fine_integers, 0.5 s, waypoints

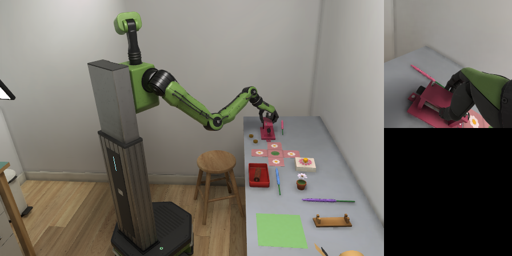R 630 -418 90, 11 5 -99, 61 -79 3, 43, tips 15 18 124, 24 77 125, 6 77 125, -10 43 56. Base. Camera -822 -1332 872, 61 66 -43, 71 -70 -6
62956,-41831,8957,-29578,-10056,-1918,4336,1494,1821,12426,2370,7655,12527,596,7659,12541,-1010,4293,5562,0,0,0

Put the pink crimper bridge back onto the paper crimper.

62935,-41854,8934,-29584,-10060,-1929,6196,1493,597,12427,2381,8776,12525,611,8688,12547,-1009,4093,5962,1,0,-8
